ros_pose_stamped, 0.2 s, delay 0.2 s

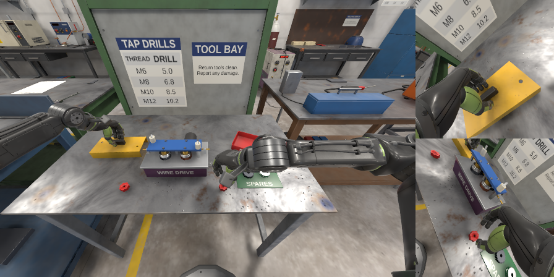R 388 -55 909, 1 1 -100, 82 58 1, 35, tips 15 22 124, 24 72 125, 6 72 125, -10 40 66, -21 39 60. L 593 413 899, 1 -1 -100, -100 8 -1, 35, tips 15 -21 125, 21 -71 126, 4 -71 126, -13 -70 121, -28 -72 109. Base. Head 0 40. Camera 107 2 1319, 76 0 -64, 0 -100 0
right_pose: {position: {x: 0.3877, y: -0.0553, z: 0.9089}, orientation: {x: 0.461, y: 0.888, z: 0.004, w: 0.001}}
right_gripper: {position: 0.0349}
right_thumb: {thumb_x: 0.0152, thumb_y: 0.0220, thumb_z: 0.1245}
right_index: {index_x: 0.0237, index_y: 0.0719, index_z: 0.1249}
right_middle: {middle_x: 0.0061, middle_y: 0.0718, middle_z: 0.1253}
right_ring: {ring_x: -0.0099, ring_y: 0.0401, ring_z: 0.0663}
right_little: {little_x: -0.0213, little_y: 0.0391, little_z: 0.0598}
left_pose: {position: {x: 0.5926, y: 0.4131, z: 0.8991}, orientation: {x: 0.679, y: -0.734, z: 0.008, w: 0.000}}
left_gripper: {position: 0.0346}
left_thumb: {thumb_x: 0.0152, thumb_y: -0.0215, thumb_z: 0.1247}
left_index: {index_x: 0.0210, index_y: -0.0712, index_z: 0.1257}
left_middle: {middle_x: 0.0038, middle_y: -0.0711, middle_z: 0.1255}
left_ring: {ring_x: -0.0126, ring_y: -0.0696, ring_z: 0.1214}
left_little: {little_x: -0.0278, little_y: -0.0718, little_z: 0.1094}
base: {forward: 0.0000, left: 0.0000, turn_left: 0.000}
head: {pan: 0.000, tilt: 0.698}

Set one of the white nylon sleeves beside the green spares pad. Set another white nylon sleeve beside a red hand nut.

right_pose: {position: {x: 0.3877, y: -0.0554, z: 0.9089}, orientation: {x: 0.461, y: 0.888, z: 0.004, w: 0.001}}
right_thumb: {thumb_x: 0.0153, thumb_y: 0.0217, thumb_z: 0.1245}
right_index: {index_x: 0.0237, index_y: 0.0720, index_z: 0.1245}
right_middle: {middle_x: 0.0061, middle_y: 0.0716, middle_z: 0.1255}
right_ring: {ring_x: -0.0098, ring_y: 0.0402, ring_z: 0.0669}
right_little: {little_x: -0.0206, little_y: 0.0392, little_z: 0.0598}
left_pose: {position: {x: 0.5924, y: 0.4130, z: 0.9064}, orientation: {x: 0.679, y: -0.734, z: 0.007, w: 0.000}}
left_gripper: {position: 0.0341}
left_thumb: {thumb_x: 0.0152, thumb_y: -0.0217, thumb_z: 0.1248}
left_index: {index_x: 0.0210, index_y: -0.0721, index_z: 0.1253}
left_middle: {middle_x: 0.0039, middle_y: -0.0720, middle_z: 0.1252}
left_ring: {ring_x: -0.0126, ring_y: -0.0713, ring_z: 0.1214}
left_little: {little_x: -0.0279, little_y: -0.0725, little_z: 0.1093}
base: {forward: 0.0001, left: 0.0000, turn_left: 0.000}
